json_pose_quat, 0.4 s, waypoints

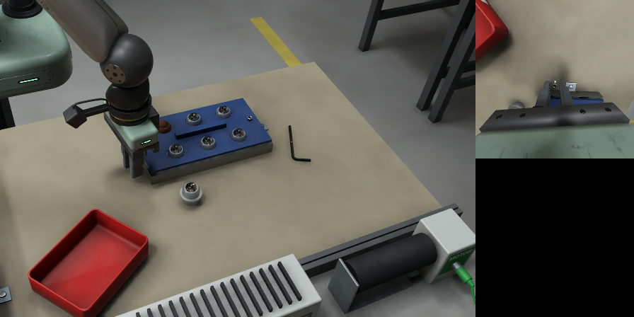R 495 232 27, 0 0 -100, -99 -14 0, 16. Camera 1154 51 751, -60 36 -71, 42 90 9
{"arm": {"position": [0.495, 0.232, 0.027], "rotation": [0.001, -0.754, 0.656, 0.001], "gripper": 0.016}}

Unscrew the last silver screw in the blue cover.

{"arm": {"position": [0.492, 0.257, 0.073], "rotation": [0.001, -0.696, 0.718, 0.001]}}
